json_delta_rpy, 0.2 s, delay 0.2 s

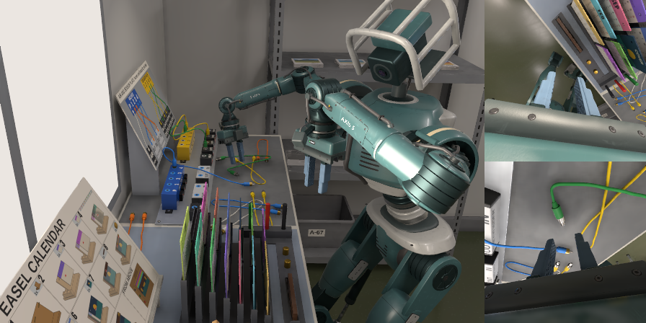R 296 -550 69, -12 29 -95, -93 -37 0, 32. L 331 165 322, 0 1 -100, 34 -94 -1, 32. Base. Camera 785 1030 807, -28 -87 -41, -95 30 2

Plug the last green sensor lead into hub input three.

{}
